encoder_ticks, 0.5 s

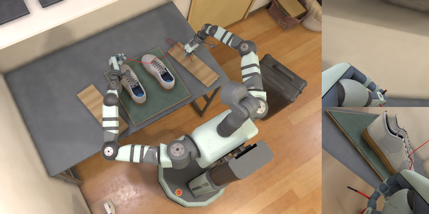R joints 104 32 41 60 19 -58 -119, 577 -225 806, 0 3 -100, 1 100 3, 0, tips 15 34 91, 16 44 92, 6 38 53, -9 36 47. L joints 73 59 120 99 28 7 -31, 635 171 1037, 32 -85 -42, -94 -25 -22, 0, tips 11 -35 106, 14 -45 106, 5 -38 54, -8 -36 48. Torso joints 640. Base. Camera -35 455 2260, 26 -23 -94, -52 -85 6
3236,2416,2516,2734,2264,1384,691,0,15,34,91,16,44,92,6,38,53,-9,36,47,2877,2714,3418,3171,2362,2132,1693,0,11,-35,106,14,-45,106,5,-38,54,-8,-36,48,640,0,0,2048

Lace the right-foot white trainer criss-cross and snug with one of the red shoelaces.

3221,2386,2616,2691,2285,1471,842,0,16,42,86,18,37,88,6,37,53,-8,36,47,2886,2702,3363,3010,2368,1881,1409,0,13,-47,102,15,-34,103,5,-38,54,-8,-36,48,640,0,0,2048
